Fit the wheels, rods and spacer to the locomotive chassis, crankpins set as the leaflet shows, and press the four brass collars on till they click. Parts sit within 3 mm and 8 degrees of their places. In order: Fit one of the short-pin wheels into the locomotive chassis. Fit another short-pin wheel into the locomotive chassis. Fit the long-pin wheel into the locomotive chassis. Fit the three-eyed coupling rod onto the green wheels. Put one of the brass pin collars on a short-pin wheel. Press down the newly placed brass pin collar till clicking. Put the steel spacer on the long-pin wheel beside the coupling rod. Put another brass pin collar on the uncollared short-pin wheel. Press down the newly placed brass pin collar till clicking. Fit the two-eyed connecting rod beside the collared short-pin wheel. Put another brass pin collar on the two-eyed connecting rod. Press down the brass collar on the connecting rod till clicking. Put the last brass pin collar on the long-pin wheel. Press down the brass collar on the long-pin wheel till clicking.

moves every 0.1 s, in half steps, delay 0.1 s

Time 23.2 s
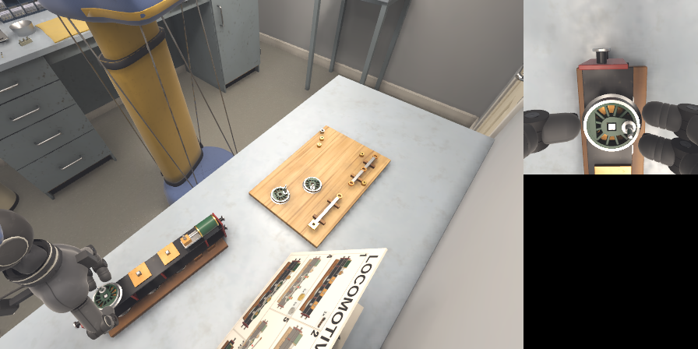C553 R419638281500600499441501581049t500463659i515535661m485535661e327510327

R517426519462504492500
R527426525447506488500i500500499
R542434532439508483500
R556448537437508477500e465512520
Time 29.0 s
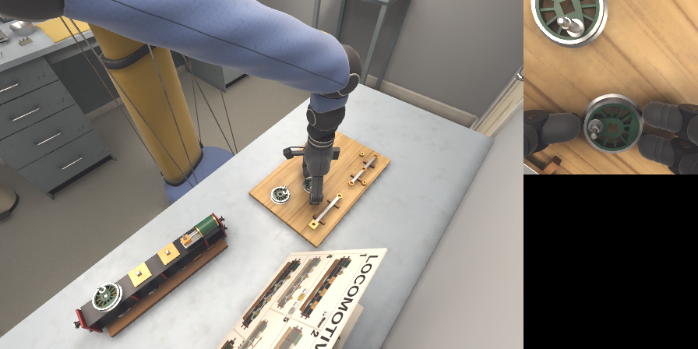C553 R531657359500600500505500600049t500463659i515535660m485535661e444512326

Rt500505500
hold
Ri500499500m500499500
Rt500509497i500494498m500494498
Rt500516493i500488495m500488495
Rt500521490i500483493m500483493
R500492502
R500486502
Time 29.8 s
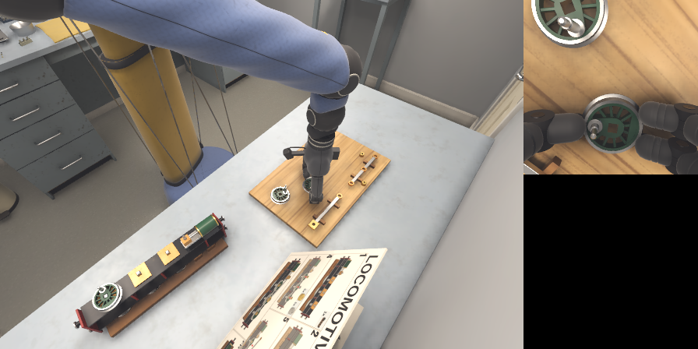C553 R531657359500600500505500600042t500468659i515532660m485532661e444512326

R500478504
R498474504
R496472504
R498474504
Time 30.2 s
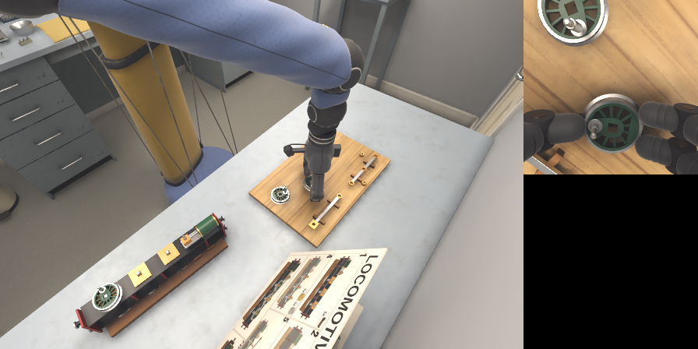C553 R531653359500600500505500600042t500468659i515532660m485532661e443511326

R500482502
R500492502
hold
hold
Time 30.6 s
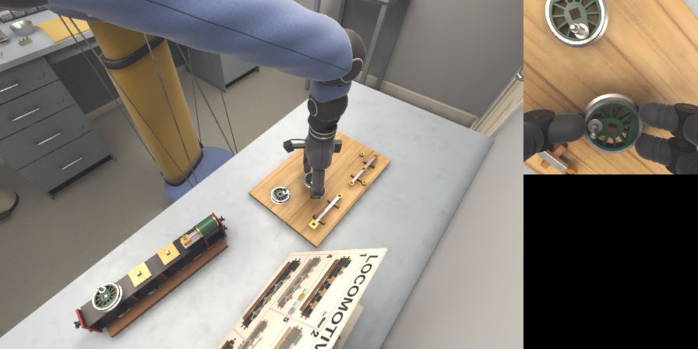C553 R531650359500600500505500600042t500468659i515532660m485532661e442509325

R496480500
R490462496
R482446491500506500500e477472489
R471440485500512500500
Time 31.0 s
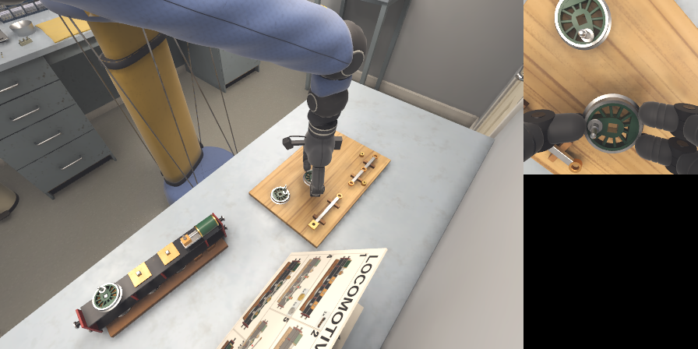C553 R530646358500600500505500600042t500468660i515532660m485532661e441508325

R459436472500526500500
R442442463500538502500
R434452451500548502500
R427466445500554502500
